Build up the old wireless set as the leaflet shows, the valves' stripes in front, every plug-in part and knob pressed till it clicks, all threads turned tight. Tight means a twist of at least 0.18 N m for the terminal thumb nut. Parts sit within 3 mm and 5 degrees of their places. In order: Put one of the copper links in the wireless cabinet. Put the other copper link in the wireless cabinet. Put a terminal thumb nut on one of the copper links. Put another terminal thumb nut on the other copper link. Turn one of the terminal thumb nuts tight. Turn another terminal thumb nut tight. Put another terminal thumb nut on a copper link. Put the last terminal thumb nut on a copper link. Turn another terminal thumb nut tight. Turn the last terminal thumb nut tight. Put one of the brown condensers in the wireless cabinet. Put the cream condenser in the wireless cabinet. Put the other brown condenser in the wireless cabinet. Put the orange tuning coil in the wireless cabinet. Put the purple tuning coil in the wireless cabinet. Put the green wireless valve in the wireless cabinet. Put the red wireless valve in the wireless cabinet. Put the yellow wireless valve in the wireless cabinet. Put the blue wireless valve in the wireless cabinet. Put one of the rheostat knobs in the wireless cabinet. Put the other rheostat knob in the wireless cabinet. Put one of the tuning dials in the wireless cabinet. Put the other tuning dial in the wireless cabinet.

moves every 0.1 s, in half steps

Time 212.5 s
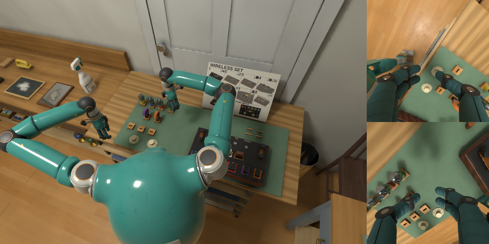C556 R461731433501600499558499419029t500476645i512522647m488522647e528676402 L380726388500600500484500599029t500523645i512478647m488477647e322660341

R393532528502438502500
R399538526502442500500
R419546522502450500500
R440550516502456502500
R467552511502468502500
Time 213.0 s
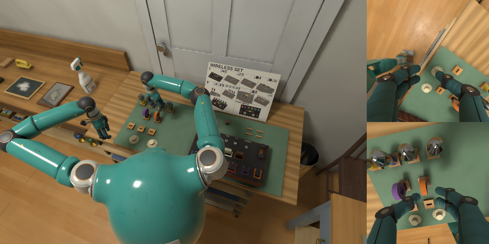C556 R437742439500600499590499457029t500476645i512522647m488522647e502682403 L380726388500600500484500599029t500523645i512478647m488477647e322660341

R485544505502480500500
R496526502502490500500
hold
hold
hold
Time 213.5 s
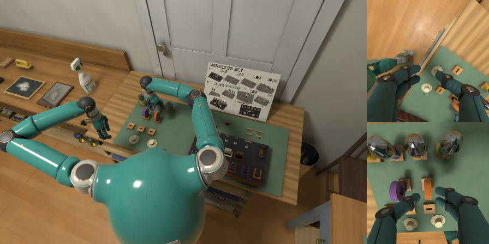C556 R435748440500600500594500466029t500476645i512522647m488522647e499685403 L380726388500600500484500599029t500523645i512478647m488477647e322660341

R500516498
R501530494500500502500
R501532494
R500524498
R498514500
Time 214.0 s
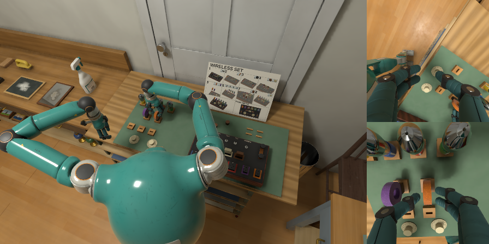C556 R435754439499600500594501466029t500476645i512522647m488522647e500689403 L381726388500600500484500599029t500523645i512478647m488477647e322660341

hold
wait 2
Rt500504500i500494500m500495500
hold
Rt500504500i500494499m500495500
Rt500504500i500494499m500495500
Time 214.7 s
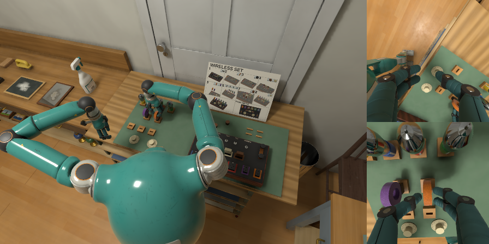C556 R434754439499600500594501466020t500480645i512517647m488518647e500689403 L380726388500600500484500599029t500523645i512478647m488477647e322660341

Rt500504500i500494500m500495500
Rt500504500m500495500
Rt500504500i500495500m500495500
Rt500502499i500498499m500498499
Rt500506498i500495498m500495498
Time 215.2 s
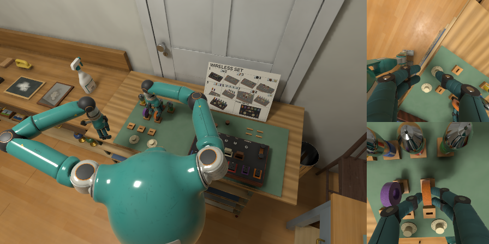C556 R435754439499600500594501466013t500483646i512513647m488514647e500689403 L380726388500600500484500599029t500523645i512478647m488477647e322660341

Rt500511495i500491496m500492496
Rt500513495i500490496m500491496
Rt500513495i500490496m500490497
Rm500491497
hold
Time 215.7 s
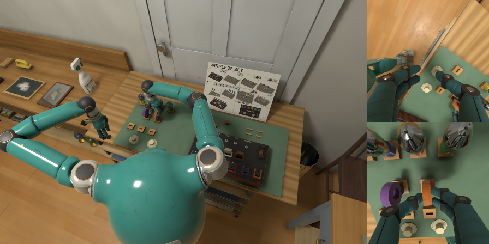C556 R435754439499600500594501466011t500484645i512512647m488513647e500689403 L380726388500600500484500599029t500523645i512478647m488477647e322660341

hold
hold
R500490500 L507500511500494500500
R500470500 L521500532500484500500
R502446500 L535500556500476500500
R504430500 L542502568500470500500e537500570
